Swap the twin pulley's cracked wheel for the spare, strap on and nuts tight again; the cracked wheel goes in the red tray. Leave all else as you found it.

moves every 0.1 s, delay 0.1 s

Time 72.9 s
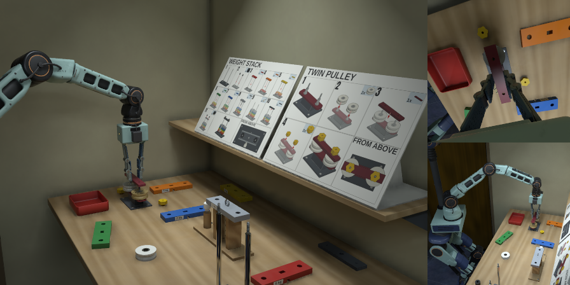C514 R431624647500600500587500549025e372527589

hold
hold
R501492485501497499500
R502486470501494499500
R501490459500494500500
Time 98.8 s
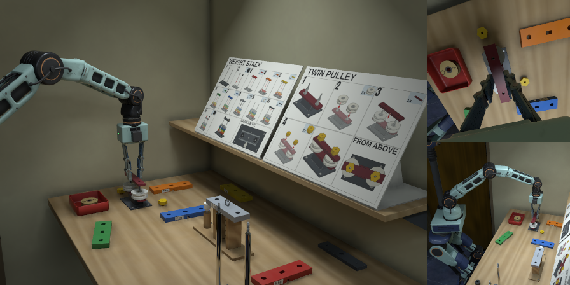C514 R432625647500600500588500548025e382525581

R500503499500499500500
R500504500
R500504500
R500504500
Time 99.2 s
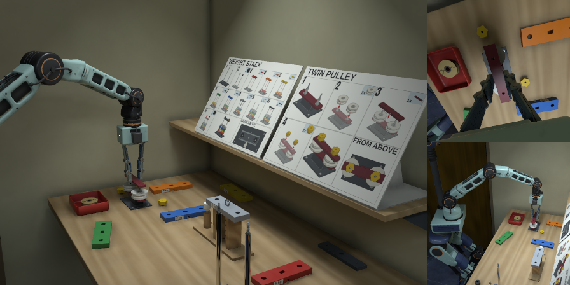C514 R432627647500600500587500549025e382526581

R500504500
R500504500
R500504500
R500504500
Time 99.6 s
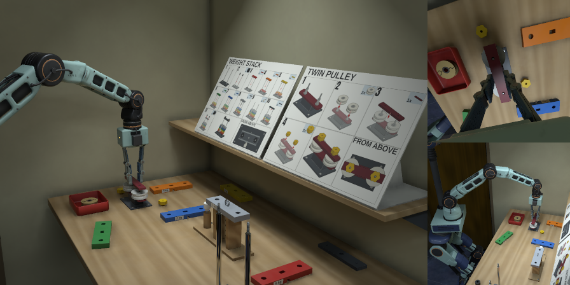C514 R432629647500600500587500549025e382526581

R500504500
R500504500
R500504500
R500503500
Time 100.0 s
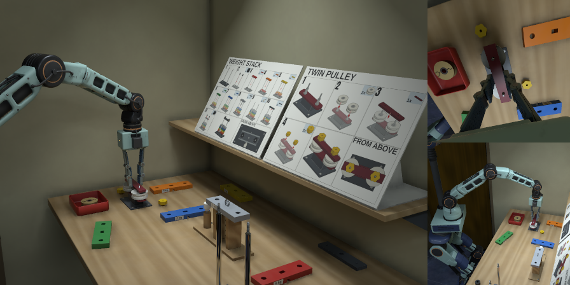C514 R432631647500600500587500549025e383527582

hold
hold
R500500500500500500518
hold
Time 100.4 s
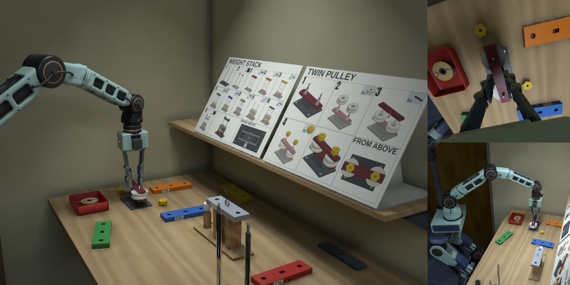C514 R432632647500600500587500549025e383527582

hold
hold
hold
hold
R500496500
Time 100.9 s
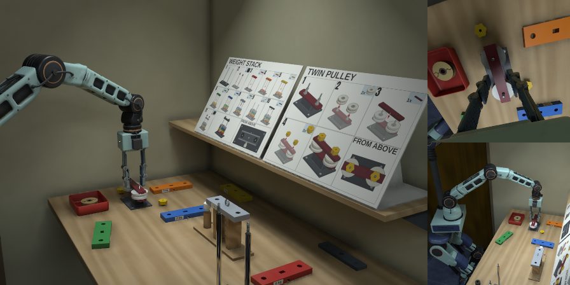C514 R432632647500600500587500549044e383527582

R500490500
R495483506500489500500
R487478516500469500500
R482476523500454500500
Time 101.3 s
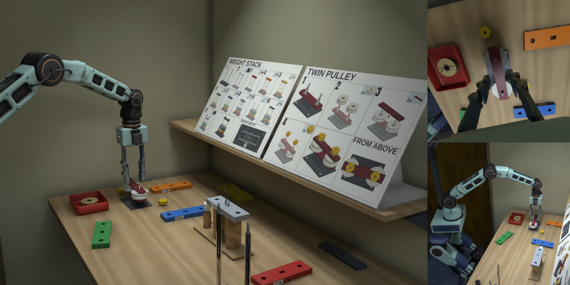C514 R429625650500600500575500566044e382526581

R482475525500450500500
R482476525500450500500
R482479524500450500500
R483484522500449500500
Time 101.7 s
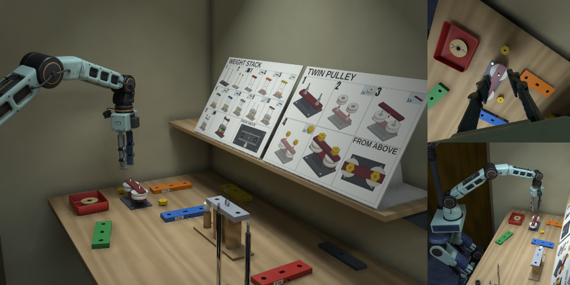C514 R421614661500600500508500600044e380528584

R486491519500450500500
R489499516500450500500
R491507513500451500500
R493515510500451500500
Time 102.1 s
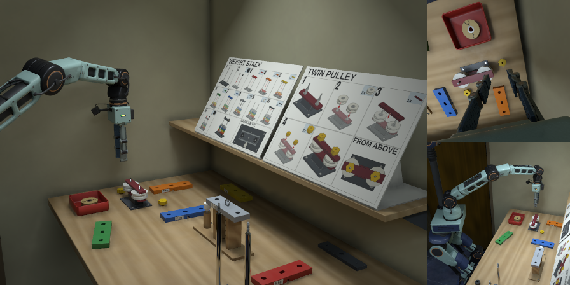C514 R416613668500600500436500577044e381534588

R495523507500450500500
R497530504500450500500
R499537501500449500500e513515499
R500539501501450500500
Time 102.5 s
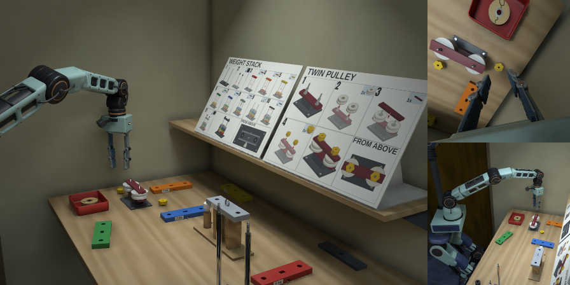C514 R414626670500600499401500511044e384540589

R500539500501451500500
R499531500500462500500
R500514500500482500500
hold
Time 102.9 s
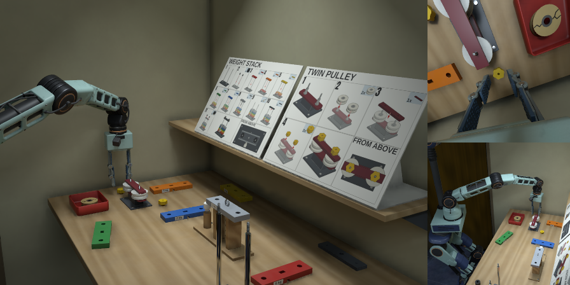C514 R414639670500600499409500459044e387546590

R500499500
R500500500500500500500
hold
hold
R500509499
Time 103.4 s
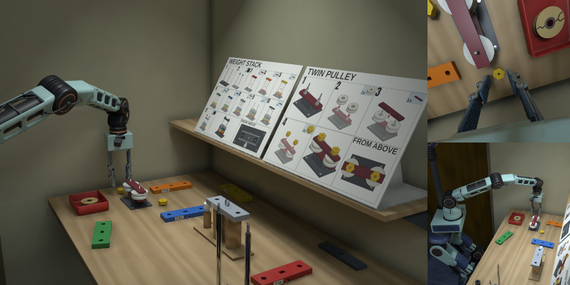C514 R414638670500600500409500458044e388546589

R500518499
R500519499
R499513500
R499507500
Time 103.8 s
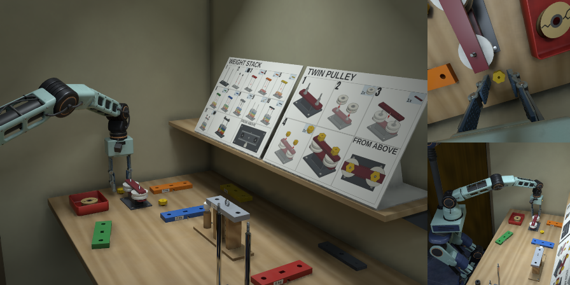C514 R414644670500600500409500458044e388548590

hold
hold
hold
R500499500500500500472
hold
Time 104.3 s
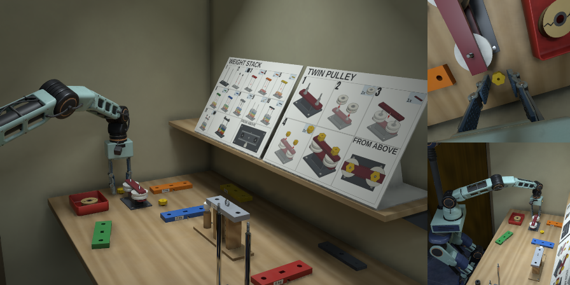C514 R414646670500600500409500458044e388549590

R500500500
hold
hold
hold
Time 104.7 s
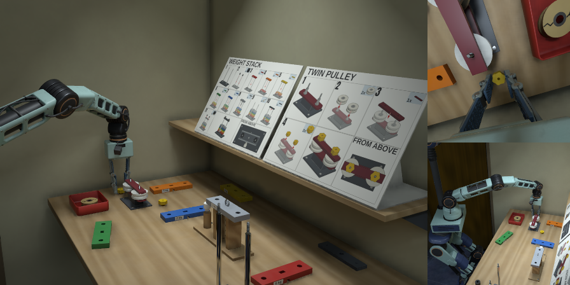C514 R414646670500600500409500458030e388549590

R501496500
R501487500
R500478500501489500500
R500473500501470500500
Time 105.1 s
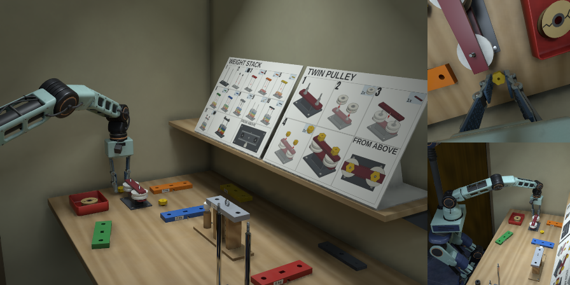C514 R414643670500600500409500458029e388547590

R501471499500457500500
R503472496499453499500
R506475493500452499500
R508478491500452500500
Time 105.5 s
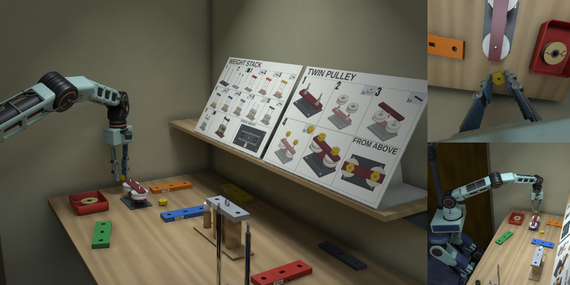C514 R415630669501600500455501411029e390541585

R512481487500452500500e513495486
R514483484500452500500e515495483
R516486482500452500500
R516488482500452500500
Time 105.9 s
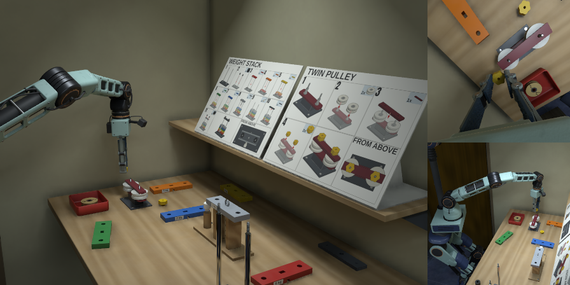C514 R421621663500600501526501403029e395538578

R513496485499453500500
R510506489499452499500
R505513494500463500500
R502513498500482500500
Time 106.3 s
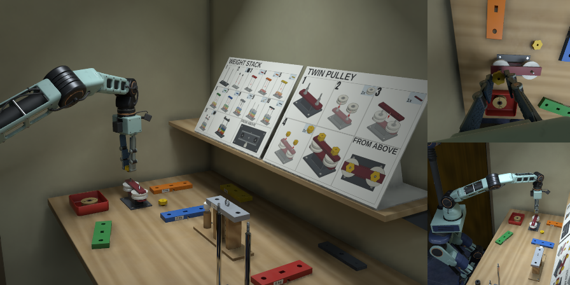C514 R426620657500600500578500438029e399538574

R501509500
hold
hold
hold
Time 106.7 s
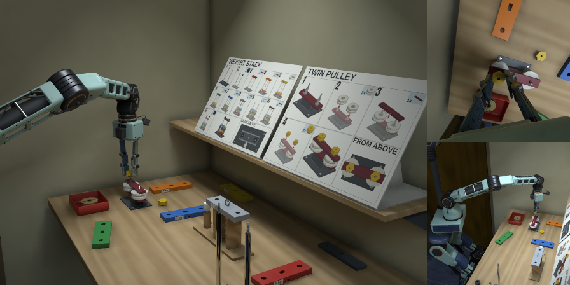C514 R426624657500600500587500451029e400540574

hold
R500501499
R500502499
R500504500
R500505500
R500505500
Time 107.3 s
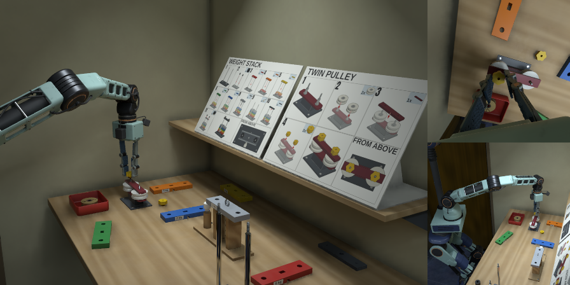C514 R426626656500600500587500451029e401540574

R500505500
R500506500
R500504500
R500502500
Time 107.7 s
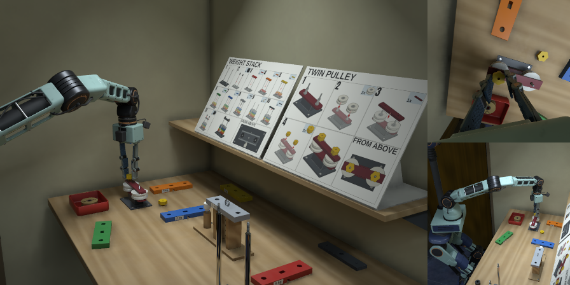C514 R426628657500600500587500451029e401541574

R500501500501500500500
hold
hold
R500501500500523500500
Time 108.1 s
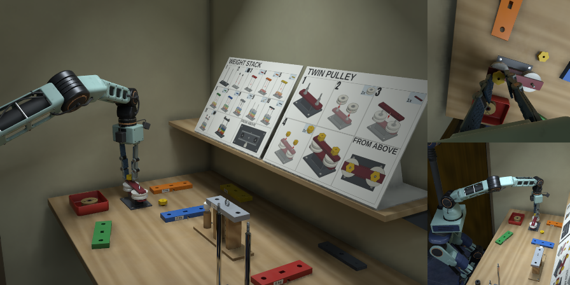C514 R426628657500600501587500451029e401541573

R500501500500547501500e497496502
R500501500500556501500
R500501500500556501500
R500501499500557501500
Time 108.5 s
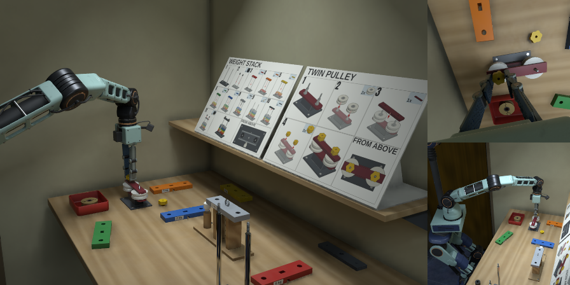C514 R426628657500600500538500408029e399538575

R500501499500557501500
R500501499500557500500
R500501499500556500500e494496503
R500501499500556501500
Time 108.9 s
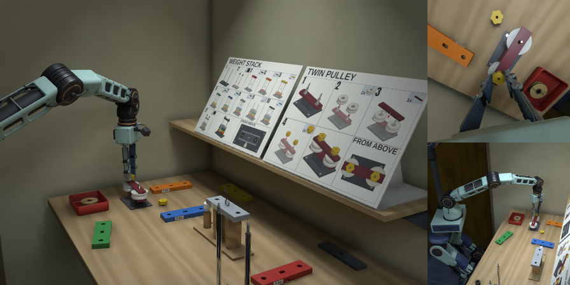C514 R426628657500600500454500411029e395536577

R500501499500556501500
R500501499500556500500
R500501499499557500500
R500501499499556501500
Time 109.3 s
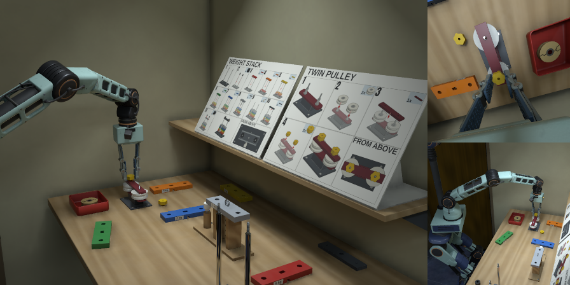C514 R426628657500600501406501466029e392534578

R499501499500556501500
R499501499500556501500
R499501499499557501500
R499501500499556501500e494500506
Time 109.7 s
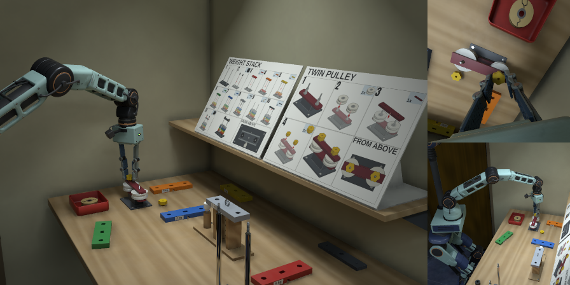C514 R426628657501600501413500549029e388531581

R499501500500556501500
R499501499500556501500
R499501500500556501500
R499501500500557501500
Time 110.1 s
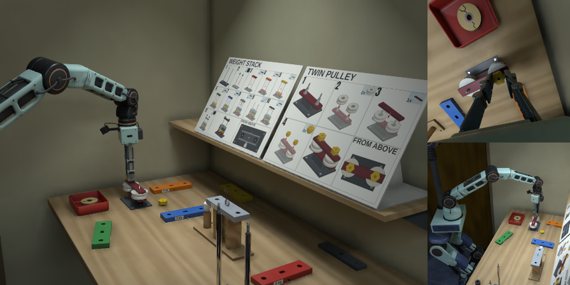C514 R426628657501600500480500598029e384531583

R499501500500557501500
R499501500500556501500
R499502500500556501500
R499502500500557500500
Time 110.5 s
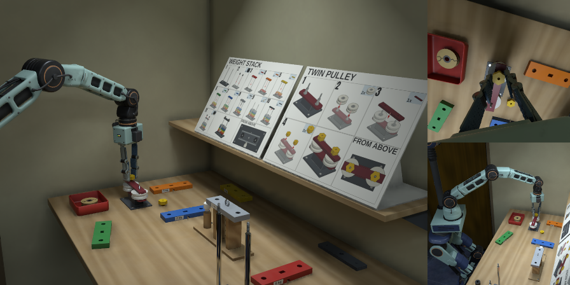C514 R426628657500600500570500572029e379531587

R499502500500556500500
R499502500500556501500
R499502500500554501500
R499502500500541500500
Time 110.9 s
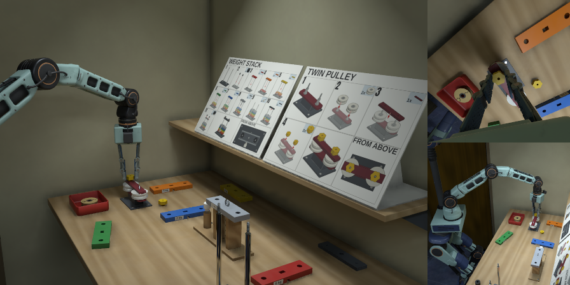C514 R426628657500600501600500495029e374531590

R499502500499527500500
R499502500499521501500
R499502500500520501500
R499502499500519501500e491504507
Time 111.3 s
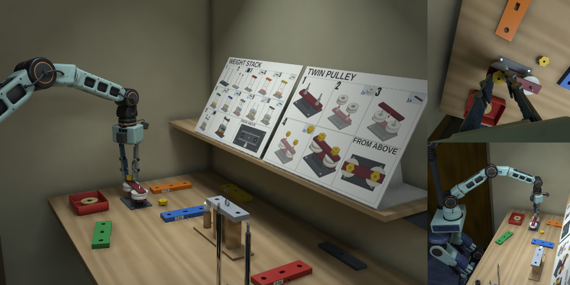C514 R426628657500600500588500453029e372531592

R500502500500516501500e483509513
R500502500500508500500
R500501500499502500500
hold
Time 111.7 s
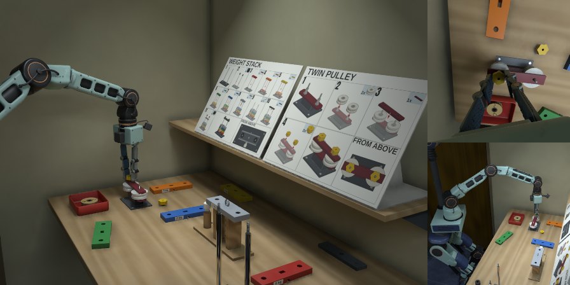C514 R426628657500600501578501437029e368533595

hold
R500502500500500500512
hold
R500501500
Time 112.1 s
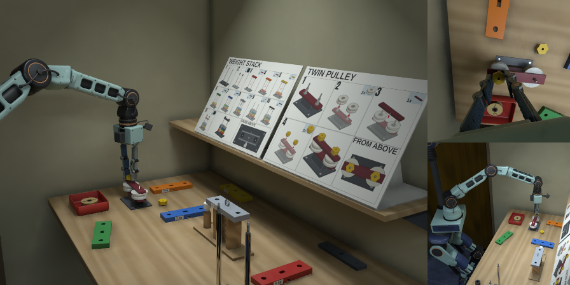C514 R426628657500600500578501437034e368534595

hold
R500499500500490499500
R500500500500468499500
R500500500500451500500
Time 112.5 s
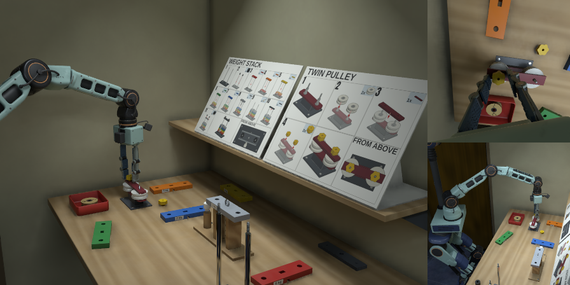C514 R426628657500600500581500442041e368533595

R500500500500445500500
R500500500500443500500
R500499500500444500500
R500499500500444500500
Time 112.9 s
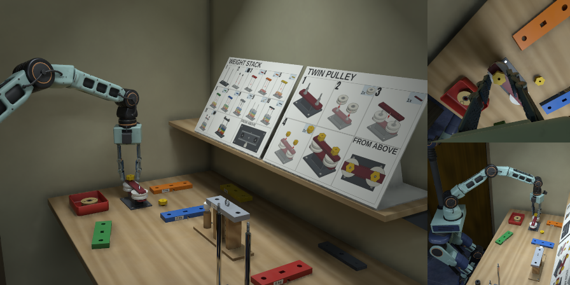C514 R426629657500600500596500528041e373532592

R500499500501444500500
R500500500501443500500
R500500500500443500500
R500500500500443499500
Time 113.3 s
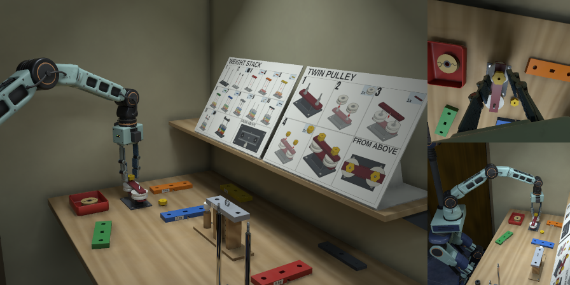C514 R426628657500600501542500591041e377531589

R500500500500444499500
R500500500500444500500
R500500500500444500500
R500500500500443500500
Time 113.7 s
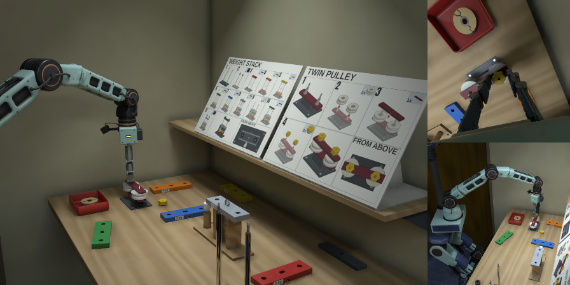C514 R426628657500600500458500591041e381531586

R500500500500444500500
R501500499500444500500
R500500499500443500500
R499500500500444499500
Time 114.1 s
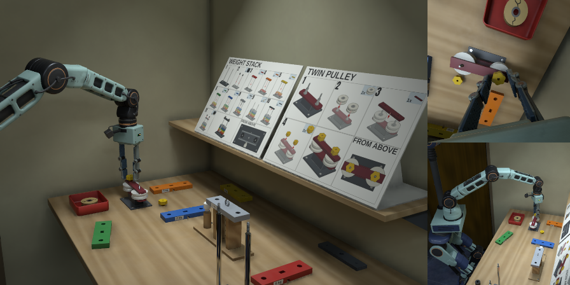C514 R426628657500600500407500538041e384531584

R500500500500444499500
R500500500500444500500
R501500500500443500500
R500500500500444500500
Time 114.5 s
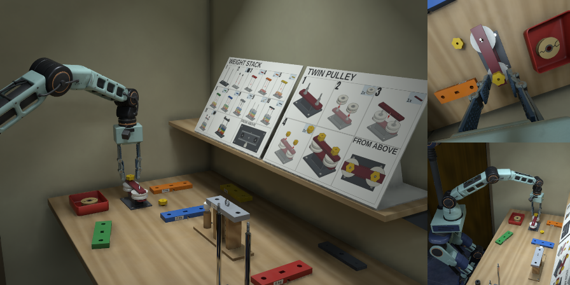C514 R426628656500600500416500445041e389533580

R499500500500444500500
R500500500500444500500
R500500500500443500500
R501499500501443499500
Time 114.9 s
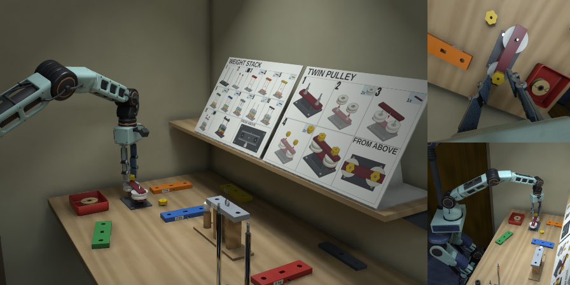C514 R426628656500600500486500401041e393535578

R500500500501443499500
R500500500500444500500
R500501500500444500500
R501500500500453500500
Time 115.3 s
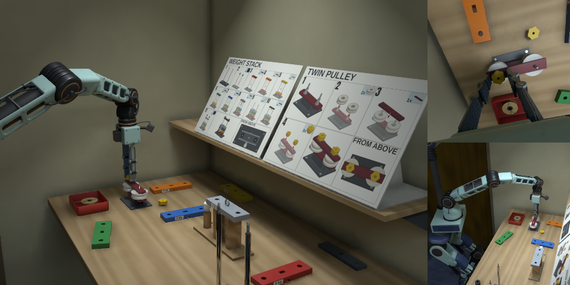C514 R426628656500600500559500419041e396536576

R500500500500474500500
R500500500
hold
hold
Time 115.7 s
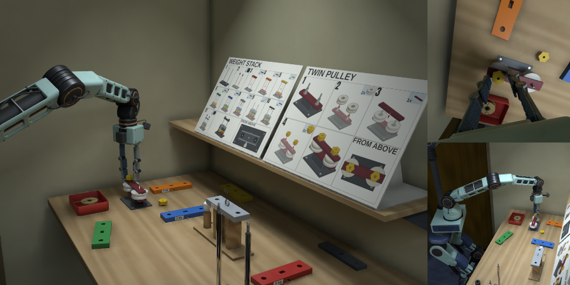C514 R426628656500600500588500452041e397537575

R500500500500500500474
hold
hold
R500500500
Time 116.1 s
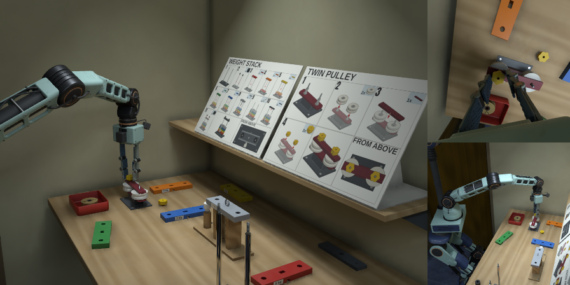C514 R426628656500600500588501452031e397537575

hold
hold
R500500500500509500500
R500500500500532500500
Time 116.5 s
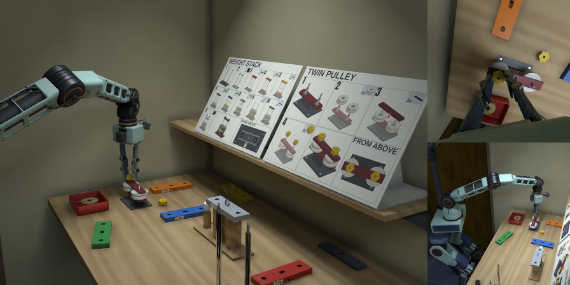C514 R426628656500600500587501450030e397537576

R500500500500550500500
R500500500499555500500
R500500500499557500500e493496505
R500500500500557500500
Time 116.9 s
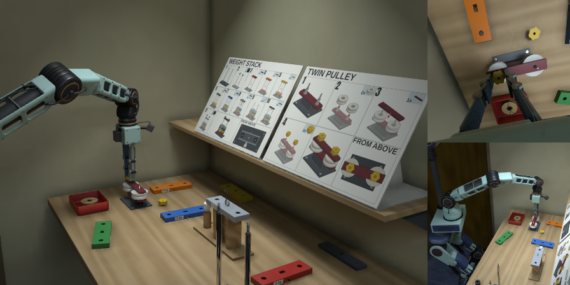C514 R426628657500600500531500405030e394535578

R500500500500556500500
R500501500500556500500
R500501500500557501500
R500501499500556501500
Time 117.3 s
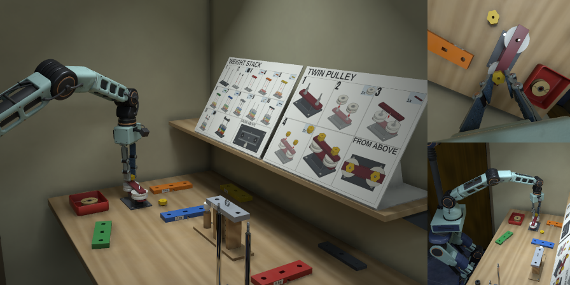C514 R426628657500600501458501409030e391533579

R500501499499556500500
R500501499499557500500
R500501499499557501500
R500501499500556501500
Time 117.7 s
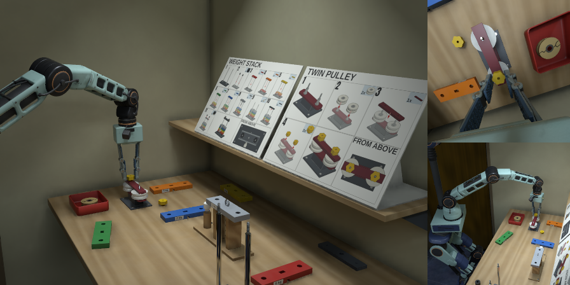C514 R426628657501600501404501473030e387531582

R500501499500557501500
R500501499499556501500
R500501499499557501500
R500501499500557501500
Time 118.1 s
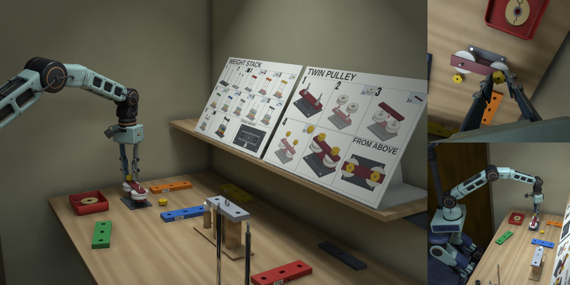C514 R426628657500600500423500563030e381531586

R499501499500557501500
R499501499500556501500
R499501499500556501500
R499501499500556500500
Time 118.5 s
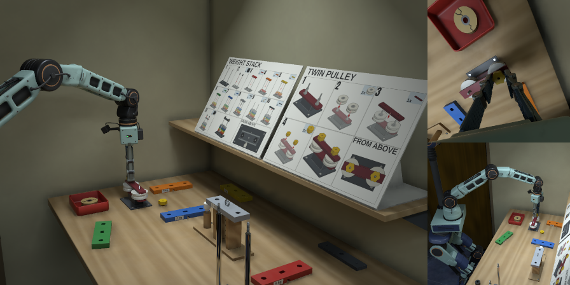C514 R426628657500600500498500600030e377531589

R499501499500557500500
R499501500500557500500
R499501500500556500500
R499501500500556500500
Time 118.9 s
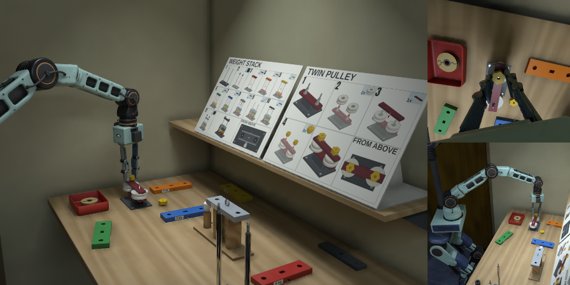C514 R426628657500600500567500574030e374531591

R499501500500557500500
R499501500500557500500
R500501500500556500500
R500501500500556501500
